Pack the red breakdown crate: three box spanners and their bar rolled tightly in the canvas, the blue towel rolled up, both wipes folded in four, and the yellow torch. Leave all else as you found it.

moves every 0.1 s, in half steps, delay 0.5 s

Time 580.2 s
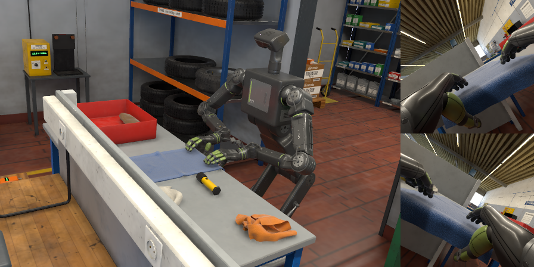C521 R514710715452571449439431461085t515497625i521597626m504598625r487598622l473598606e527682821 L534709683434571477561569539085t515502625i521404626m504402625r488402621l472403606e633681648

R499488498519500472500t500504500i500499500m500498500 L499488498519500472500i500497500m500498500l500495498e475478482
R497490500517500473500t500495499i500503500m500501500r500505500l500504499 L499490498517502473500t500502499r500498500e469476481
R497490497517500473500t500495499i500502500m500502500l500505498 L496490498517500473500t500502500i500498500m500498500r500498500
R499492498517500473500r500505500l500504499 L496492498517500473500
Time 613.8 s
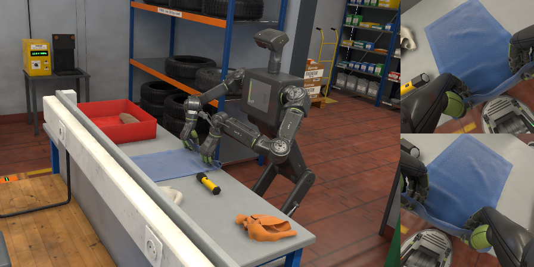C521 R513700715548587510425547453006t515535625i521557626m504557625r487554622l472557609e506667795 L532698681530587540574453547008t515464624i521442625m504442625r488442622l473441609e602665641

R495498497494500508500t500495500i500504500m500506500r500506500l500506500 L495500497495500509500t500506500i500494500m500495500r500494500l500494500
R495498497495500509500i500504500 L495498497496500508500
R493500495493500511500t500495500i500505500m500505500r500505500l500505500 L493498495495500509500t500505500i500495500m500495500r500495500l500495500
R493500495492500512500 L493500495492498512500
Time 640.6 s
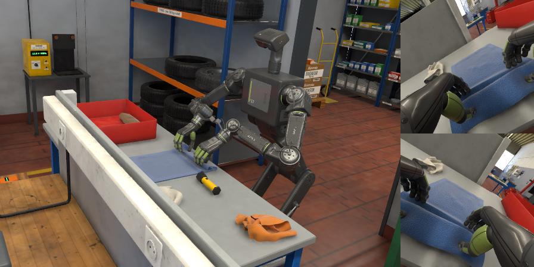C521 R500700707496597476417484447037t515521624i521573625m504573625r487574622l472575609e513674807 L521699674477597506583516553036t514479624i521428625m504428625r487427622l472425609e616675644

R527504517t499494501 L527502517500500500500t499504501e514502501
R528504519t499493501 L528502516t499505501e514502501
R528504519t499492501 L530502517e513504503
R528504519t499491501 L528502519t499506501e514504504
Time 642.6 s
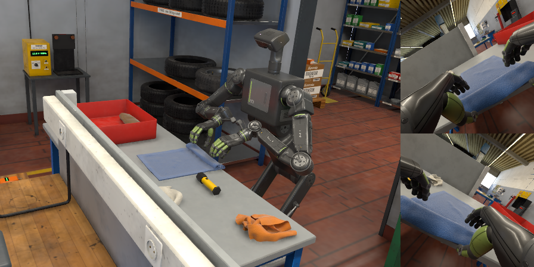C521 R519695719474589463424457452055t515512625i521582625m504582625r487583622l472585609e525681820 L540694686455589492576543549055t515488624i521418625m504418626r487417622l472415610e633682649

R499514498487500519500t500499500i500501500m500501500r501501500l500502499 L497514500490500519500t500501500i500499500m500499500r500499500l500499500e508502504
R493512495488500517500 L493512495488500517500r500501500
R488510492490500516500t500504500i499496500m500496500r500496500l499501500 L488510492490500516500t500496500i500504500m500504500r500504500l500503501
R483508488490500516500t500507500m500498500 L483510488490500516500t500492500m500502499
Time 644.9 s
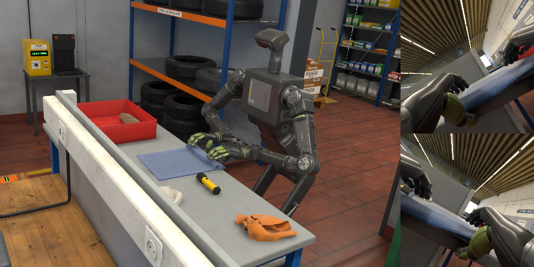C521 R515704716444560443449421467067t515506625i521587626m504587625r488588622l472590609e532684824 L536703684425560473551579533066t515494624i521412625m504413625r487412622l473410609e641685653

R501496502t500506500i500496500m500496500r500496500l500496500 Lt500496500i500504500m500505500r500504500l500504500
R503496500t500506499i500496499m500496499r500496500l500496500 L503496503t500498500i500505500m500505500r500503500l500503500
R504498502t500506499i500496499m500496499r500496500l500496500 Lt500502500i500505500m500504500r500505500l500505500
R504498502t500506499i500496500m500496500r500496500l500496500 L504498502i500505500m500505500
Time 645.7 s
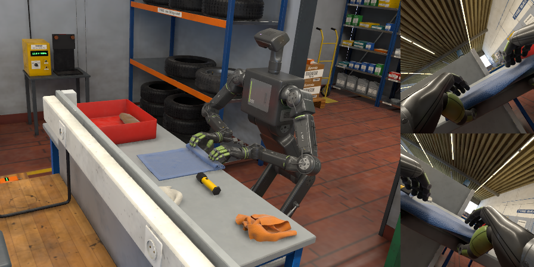C521 R516703717444560443449421467051t515514625i521580625m504580625r488578622l472579609e533684825 L537702684425560473551579533048t515483624i521420625m504420625r487421622l473419609e641685654

R504500502502500496500t500504500i500497500m500497500r500497500l500497500 L501500502502500496500i500504500r500506500l500505500
R503500503502500496500t500504500i500497500m500497500r500497500l500497500 L503500503502500496500i500505500m500504500r500505500l500505500
R503500503502500496500t500505499i500496500m500497500r500497500l500497500 L504500502502500496500i500505500m500504500r500506500l500505500
R504500502502500496500t500506499i500496500m500496500r500497500l500497500 L504500502m500504500r500505500l500505500
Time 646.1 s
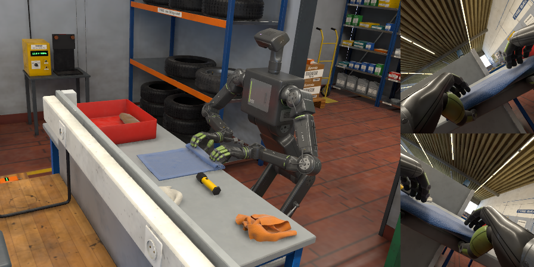C521 R517703717444560443449421467041t515520624i521575625m504576625r488573621l472575609e533684825 L538702685425560473551579533043t515484624i521427625m504426625r487426622l473425609e642685654

R503500500503500497500t500507499i500495500m500496500r500497500l500496500 L503500500503500497500i500505500m500510500r500506500l500505500
R501502502503500497500t501507499i500495500m500496500r500497500 L503500503503500497500i500505500m500505500r500506500l500505500
R503502503502500496500t501507498i500495499m500496499r500496500l500496500 L503500503502500496500i500505500m500505500r500506499l500505500
R504500502t500504499m500496499r500496500l500496500 L504502502502500496500i500505500m500506500r500507499l500505500
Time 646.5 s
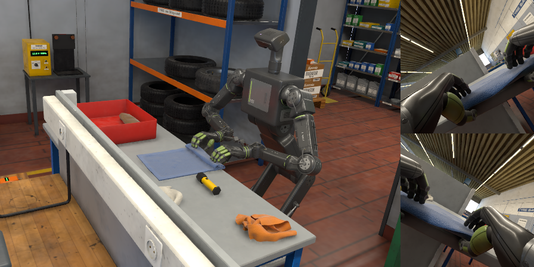C521 R517703718445562444447422466032t515524624i521571625m504572625r488569622l472572609e533684825 L538702685426562474553578534038t515485624i521432625m504431625r487433622l472430609e642685654

R500494500505500491500t500501500r500496500e489496496 L502496499505500491500i500505500r500507499l500505500
R496486498514500479500t500501501i500498500m500498500 L497486497512500480500i500506500m500506500l500505500
R492478496519500472500t500503500i500498500m500498500 L493482495519500472500i500506500m500507499r501507499l500505500e476490483
R491476495519500472500t500505499i500497500m500497500r500498500l500499500 L491480495520500471500i500506499m500507499r501506500l500505500e466488481
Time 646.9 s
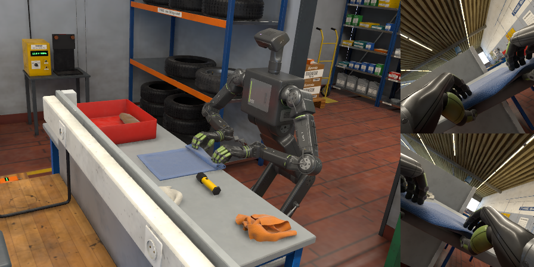C521 R518704718447564445445424465021t515531623i521566625m504568625r488566622l472568609e533684825 L539703685428564475555576535032t515485624i521438625m504438626r487439622l472437609e643684654

R491478495519500472500t500507498i500495499m500496500r500497500l500498500 L491478495519500469500i500506499m500507499r500506500l501505500
R491480492519500469500t500507498i500494499l500497500 L489478493519500469500i500506499m500506499r500505500l501505500
R491482492519500469500t500508498i500494499m500496499r500497499 L489482493520500471500m500505499
R488484492520500471500t500509498i500494499m500496499e463482463 L489484493520500471500t500490500i500501500m500501500
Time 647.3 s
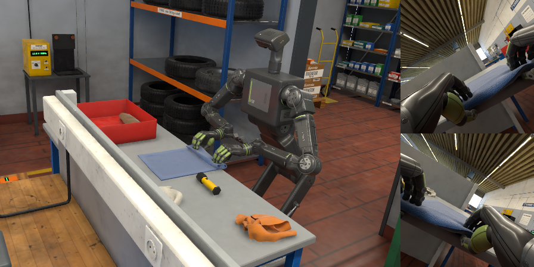C521 R518703718452571449439431461016t516533623i521564624m504565624r488562622l472564609e531683825 L539702685433571478561569539027t515485624i521444626m504443626r487445622l472443609e642684652

R488486492520500471500t501511497i500493498m500495499r500497499l500498500e461480462 L487484493517502470500t501482498i499504498m501502499l500501500
R487486490519500469500t501512496i500493498r500497500 L485486491517502470500t501476496i499507497m501504498
R487488490519500469500i500492498m500495499r500497500l500497500 L485488491519500469500t501479495i499509496m501506497
R487488490519500472500r500497500 L485488491519500469500t501482496m500506498
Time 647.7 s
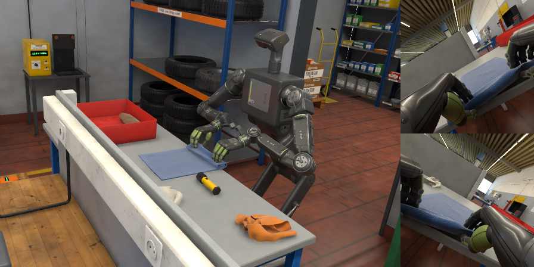C521 R516699717470586460426452453011t516536622i521561624m504563625r488560622l472562609e525681820 L537698684451587489574548548020t515485624i521450625m504451625r487451622l472449609e634682649

R484490490519498472500t501513496 L484490490519500469500i499508496
R484492490519498469500i499492497m501495498r500497500l501499500 L484492490520500471500t502482495e455478493
R483494488519500469500t501514495 L481494490519500472500t502481495
R481496487520500471500t501515495l500499500 L480496488517500470500
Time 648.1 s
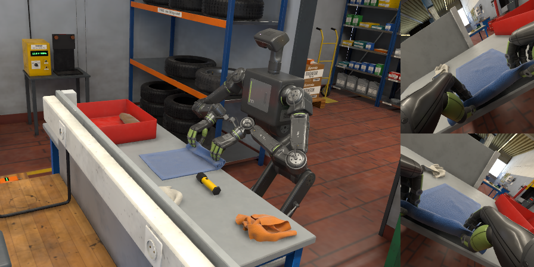C521 R514697716490596473418477448009t516537623i521560625m504560625r488558622l472559609e518677812 L535696683472596502582523552006t515474624i521454624m504452625r488453622l473451609e624678646

R480498488520500471500 L480498488517500470500
R480500488519500472500r500498499 L479500486519500472500
R480504485517500473500 L480504488517500473500
R480506485515500475500 L481506487515500475500
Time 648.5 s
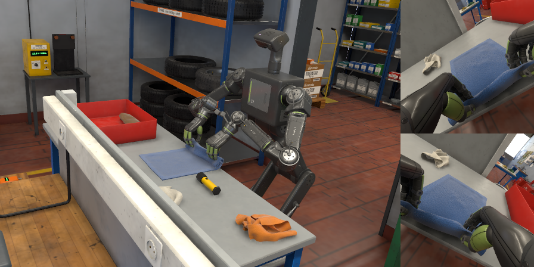C521 R511695714512598487416503446008t516536624i521559625m504559625r487557622l472557609e512673804 L532694681494598517584496554005t515474624i521455624m504454625r488453622l473451609e613674644

R480508488514500479500 L481508487514500479500
R481510490512500483500 L480510488512500483500i498507497
R484512490509500485500 L483512488509500485500
R485512491507500489500 L487514490507500489500
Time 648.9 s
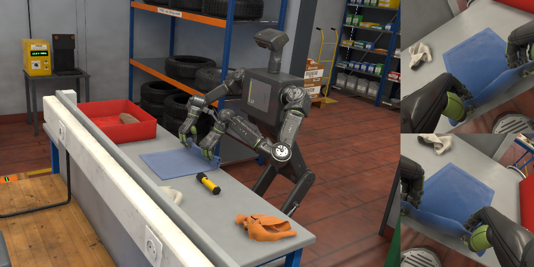C521 R507695711534594501420530449008t516535624i521558624m504558625r487556622l472556609e509670795 L528694678516594530580470552004t515473624i522455624m504454625r488453622l473451609e604671645

R489510493505500493500 L491510495505500493500
Lt502481495
hold
hold
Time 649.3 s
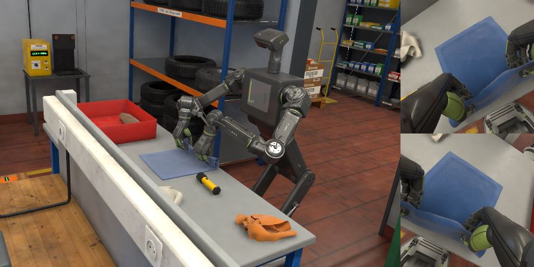C521 R503697709550586511426549453008t516535624i521558624m505558624r487555622l472556609e507668787 L524696676531586540574451547004t515474624i521455624m504454625r488453622l473451609e596668647

hold
hold
R496500498 L495500497
R489502493498500501500 L489502493498500501500
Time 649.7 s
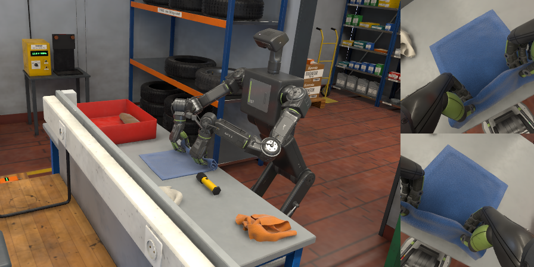C521 R500699707555582515430555455008t516535624i521558624m505558624r487555622l472556609e507667783 L522698674536582544571445545004t515473624i520454624m504454625r488453622l473451609e593667648

R488504492 L488504492
R489502493500500503500 L489502493498500504500
R493500495497500505500 L492498496497500505500t501483496i501504499m500500499r500497500l500498500
R497496497495500507500i500493498m500496499 L496496498495500507500t500489498i501493501m500492500r499490501l499494500
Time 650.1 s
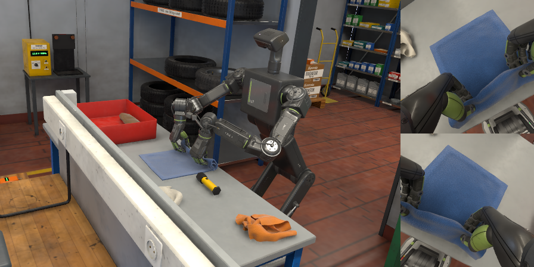C521 R501699707554583514429554455008t516535624i521558624m505558624r487555622l472556609e507667783 L522698674536582544571445545004t515473625i520454624m504454625r488453622l473451609e593667648

R499496498495502509500t500511497i500495499m500498500r500500499l500501500 L499496498495500509500t500493500i501490501m500489501r500491500l499488500
R499496498495502509500t500502499i500501500m500502500r500505500l500506500 L499496498495500509500i500487501m501488500r500491500l500491500
R500496500495500509500t499496500i500504500m500505500r500507500l500507500e496498511 L499496498495500509500t499499500i500486500m501487500r501493499l500492500
R499496498493500511500t499493500i500506500m500507500r500509500l499510500 L499496498493500511500i500489499r500493500l500493500
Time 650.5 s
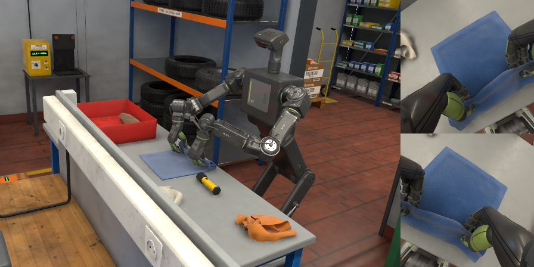C521 R498700705554583514429553454008t516535624i521558624m505558624r487555622l472556609e507666782 L519699672535583543571447546004t515473625i520454624m504454625r488453622l473451609e592667649

R497496500492500512500t499493500i500506500m499506500r500507499l500507500 L500496500492500512500t499504499i500493499m500494500r500493500l500492500
R497496500490500513500t499492500i500506500m500506500r500506500l501507500 L500496500491500515500t500505500i500497500m499497500r500493500l501493500
R500496500488500517500t500496500i500503500m500503500l501504500 L500496500488500517500t500505500m499498500l501495500
R500496500488500520500t500496500i500504500m500504500r500504500l500505500 L500496500488500520500t500506500i500497501m500496500r500494500l500495500
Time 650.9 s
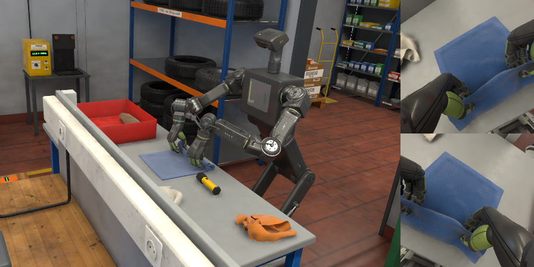C521 R497700705548587510425547453009t516535624i521559625m504559625r487557622l472558609e507667783 L518699672530587540574453547010t515468625i521444625m504443626r487444622l472441609e593667648

R500496500486500521500l500503500 L500496500486500521500l500496500
R500496500486500521500t500496500i500504500m500504500r500505500l500504500 L499496498486500521500t500505500i500496500m500495500r500495500l500495500
R500496500486500521500 L499498498486500521500i500497500m500497500
R499496498486500521500l500502500 L500498500488500520500
